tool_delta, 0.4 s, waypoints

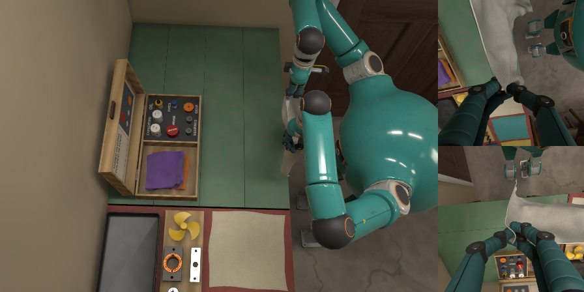R 274 1078 723, -1 100 0, -5 0 -100, 0, tips 0 -4 145, 12 6 148, -12 -2 144. L 269 1080 527, -1 100 0, 96 0 -28, 0, tips 0 1 144, 12 -5 147, -12 -1 145. Base. Camera 2126, 4 90 44, 100 -4 0

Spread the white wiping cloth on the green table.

R506498520499501473500t500532477i500472483m500480487 L501505521500500500500t500470479i500528482m500522486 B500500500
